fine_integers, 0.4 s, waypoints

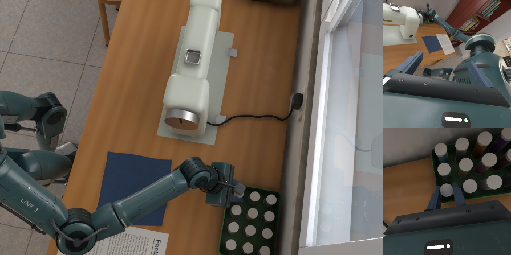R 500 -584 49, 41 -41 -81, -69 -72 1, 27. L 304 72 498, -14 -86 -48, -90 -8 42, 110. Camera 313 -670 1122, 17 28 -94, 83 -56 -2
49987,-58377,4923,25856,-10278,8213,2679,30426,7188,49773,17293,-12262,5480,11000

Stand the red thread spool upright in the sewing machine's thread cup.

49985,-58379,5723,25783,-10402,8190,2021,30441,7178,49763,17295,-12265,5476,11000
